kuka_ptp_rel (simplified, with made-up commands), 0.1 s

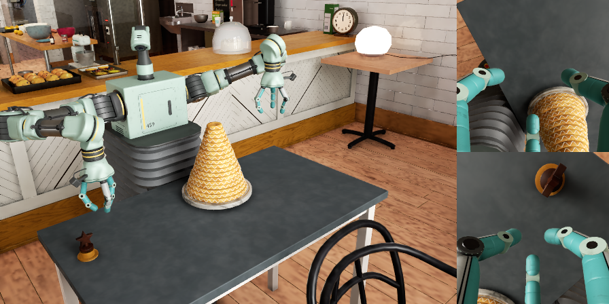R joints 114 67 -107 105 -117 109 1, 456 -401 138, 6 0 -100, -100 0 -6, 33, tips 0 -24 147, 21 12 147, -21 12 146. L joints 124 62 -96 109 -118 137 11, 399 339 261, 0 0 -100, 98 21 0, 76, tips 0 46 146, 40 -23 147, -39 -23 146. Torso joints 271. Base. Camera 1534 -763 759, -73 56 -40, 62 78 -3

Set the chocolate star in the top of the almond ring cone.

R: PTP_REL {A1 -0.73, A2 1.32, A3 0.04, A4 -1.54, A5 -0.19, A6 -1.06, A7 -0.85}
R: GRIP(33.0)
L: GRIP(75.4)
